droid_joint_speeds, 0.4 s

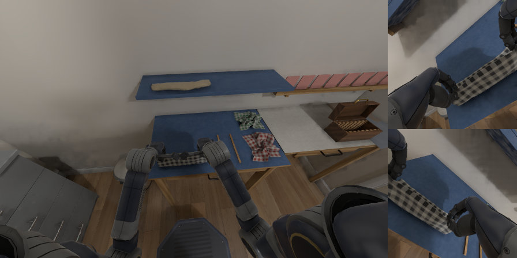R joints -9 7 -17 116 -13 -87 21, 433 -79 880, 3 0 -100, 100 4 3, 0, tips 16 42 123, 24 56 125, 6 54 124, -10 43 56, -22 42 51. L joints -24 4 7 118 -10 -84 13, 433 114 877, 3 -1 -100, -100 3 -3, 0, tips 16 -41 123, 23 -56 125, 7 -55 125, -10 -43 56, -22 -42 51. Torso joints 584. Base. Head -6 49. Camera 110 -8 1442, 66 -7 -75, -10 -100 0

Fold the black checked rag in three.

[0.04, 0.57, 0.13, -0.55, 0.41, -0.51, -0.08, 1.00, 0.000, 0.000, 0.000, 0.000, 0.000, 0.000, 0.000, 0.000, 0.000, 0.000, 0.000, 0.000, 0.000, 0.000, 0.000, 0.13, 0.59, 0.09, -0.54, 0.14, -0.56, -0.21, 1.00, 0.000, 0.000, 0.000, 0.000, 0.000, 0.000, 0.000, 0.000, 0.000, 0.000, 0.000, 0.000, 0.000, 0.000, 0.000, 0.000, 0.000, 0.000, 0.000, 0.00, 0.00]
